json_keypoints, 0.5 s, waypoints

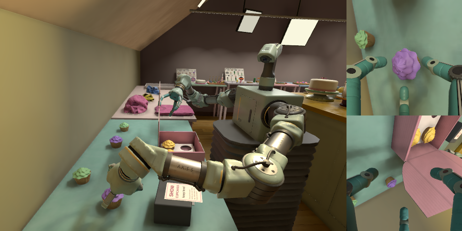R 462 -219 191, 44 63 -64, 25 60 76, 100, tips 0 -58 146, 50 29 147, -50 29 147. L 664 319 72, 36 -50 -79, -93 -19 -31, 69, tips 0 42 147, 37 -21 146, -37 -21 147. Base. Camera 546 815 480, -10 -95 -30, -99 9 4
{"right": {"points": [409.3, -294.6, 267.8, 447.2, -255.2, 145.3, 477.2, -183.3, 236.4], "thumb": [0.0, -57.6, 146.4], "index": [50.4, 28.9, 146.8], "middle": [-50.4, 28.8, 146.9]}, "left": {"points": [620.8, 379.4, 166.3, 622.4, 310.9, 58.2, 705.4, 327.6, 85.4], "thumb": [0.0, 42.5, 146.9], "index": [36.7, -21.1, 146.5], "middle": [-36.9, -21.4, 146.6]}, "base": [0.0, 0.0, 0.000]}

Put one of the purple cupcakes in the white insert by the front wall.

{"right": {"points": [409.1, -294.7, 267.9, 447.0, -255.4, 145.2, 477.1, -183.2, 236.8], "thumb": [0.0, -57.8, 146.4], "index": [50.9, 29.0, 146.5], "middle": [-50.7, 29.0, 146.9]}, "left": {"points": [627.5, 370.3, 141.2, 628.7, 301.7, 32.9, 712.8, 318.8, 60.5], "thumb": [0.0, 42.8, 147.0], "index": [37.0, -21.2, 146.5], "middle": [-37.4, -21.8, 146.6]}}
